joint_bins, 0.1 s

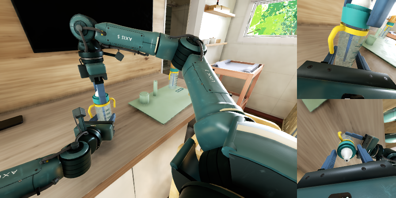R joints 124 44 -103 89 -66 101 -28, 468 -236 144, 0 0 -100, -96 29 0, 64. L joints 88 -1 -101 98 -1 -51 -84, 470 -238 48, 67 -73 -16, -74 -68 -1, 55. Torso joints 291. Base. Head -49 29. Camera 89 -68 336, 58 -66 -48, -75 -66 0

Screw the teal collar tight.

128 128 128 129 128 128 129 114 128 128 128 128 128 128 128 96 128 128 128 128 128 128
